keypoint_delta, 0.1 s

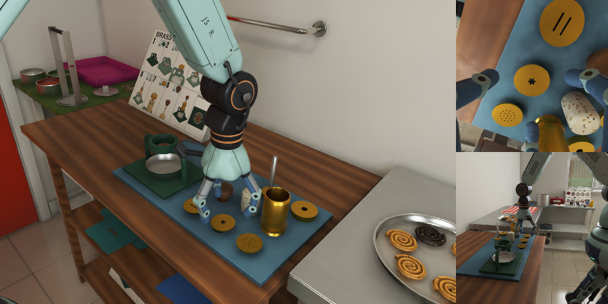R 9 442 544, 0 100 0, 71 0 71, 82, tips 0 -49 147, 42 24 147, -42 25 146. Base. Camera 1312, 2 50 87, 100 -4 0

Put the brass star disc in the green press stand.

R500510500507500507493500493t500505500i496498500m504497500 B500500500
